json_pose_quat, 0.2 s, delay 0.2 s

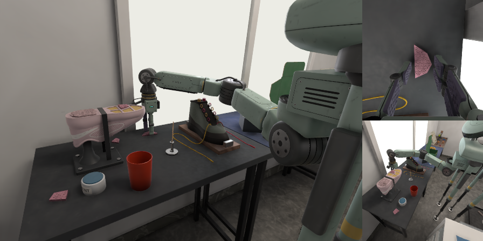R 816 156 27, 0 0 -100, 99 -13 0, 44. Base. Camera 15 479 383, 80 -50 -34, -52 -85 3
{"arm": {"position": [0.816, 0.156, 0.027], "rotation": [0.000, -0.753, -0.658, 0.001], "gripper": 0.044}, "base": [0.000, 0.000, 0.000]}

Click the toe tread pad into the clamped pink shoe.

{"arm": {"position": [0.816, 0.156, 0.022], "rotation": [-0.001, -0.753, -0.658, 0.000]}}
